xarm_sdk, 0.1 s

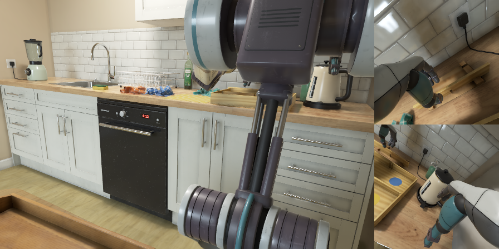R 681 -131 1104, 0 0 -100, 100 0 0, 119, tips 21 -14 152, 30 130 154, 6 130 155. L 1015 343 997, 0 1 -100, -100 0 0, 36, tips 21 -30 153, 30 -86 154, 6 -86 154. Base. Camera -601 -84 1128, 85 46 -25, 48 -88 3
right.set_servo_cartesian([681.3, -130.7, 1104.1, -180.0, 0.0, 90.0])
right.set_gripper_position(850)
right.move_thumb(21.3, -13.5, 151.9)
right.move_index(30.0, 129.5, 153.6)
right.move_middle(5.7, 130.2, 154.5)
left.set_servo_cartesian([1015.4, 342.7, 997.3, 179.9, 0.4, -90.0])
left.set_gripper_position(255)
left.move_thumb(21.2, -29.9, 153.0)
left.move_index(29.9, -85.9, 154.4)
left.move_middle(5.7, -86.1, 153.9)
base.move(0.0, 0.0, 0.0)

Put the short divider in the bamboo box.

right.set_servo_cartesian([681.2, -130.5, 1104.2, -180.0, 0.0, 90.0])
left.set_servo_cartesian([1015.5, 342.7, 993.9, 179.9, 0.4, -90.0])
left.set_gripper_position(258)
left.move_thumb(21.3, -29.8, 153.0)
